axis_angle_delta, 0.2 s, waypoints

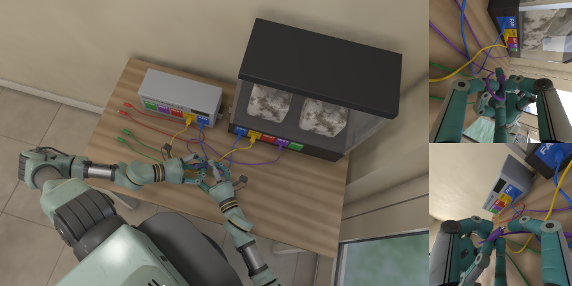R 397 214 88, 34 94 -8, -3 -8 -100, 29, tips 0 -22 133, 19 11 133, -19 12 132. L 374 214 94, 82 -46 -34, 51 32 80, 6, tips 0 13 133, 9 -6 134, -8 -5 133. Base. Camera 161 -9 1101, 28 24 -93, 72 -69 4

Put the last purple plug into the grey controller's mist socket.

right position: -0.1 -2.2 0.2; rotation: 0.29 0.79 -0.54 0.1; gripper: 2.9; thumb: 0.0 0.0 0.0; index: 0.0 0.0 0.0; middle: -0.1 -0.1 0.1
left position: 0.0 0.0 0.0; gripper: 0.0; thumb: 0.0 -1.1 -0.7; index: -1.6 0.9 -1.3; middle: 1.3 0.8 -1.3
base: 0.0 0.0 0.0
